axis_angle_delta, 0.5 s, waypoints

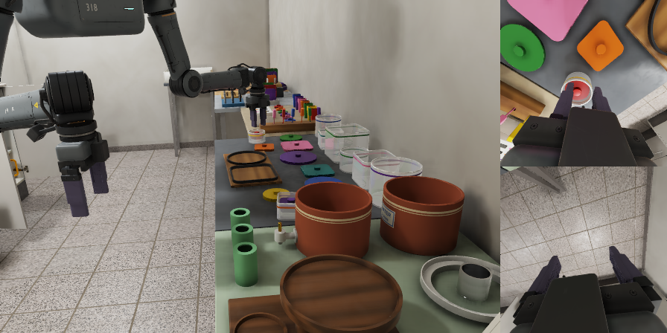R 290 -350 186, 0 0 -100, 42 -91 0, 94. L 202 662 95, 0 0 -100, -51 -86 0, 38. Base. Camera 873 -836 488, -41 85 -34, 91 42 -4

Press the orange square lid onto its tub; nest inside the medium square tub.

right position: 0.0 0.0 0.0
left position: 5.0 -5.8 -2.5; rotation: 0.00 0.00 -1.00 29.6
base: 0.0 0.0 0.0
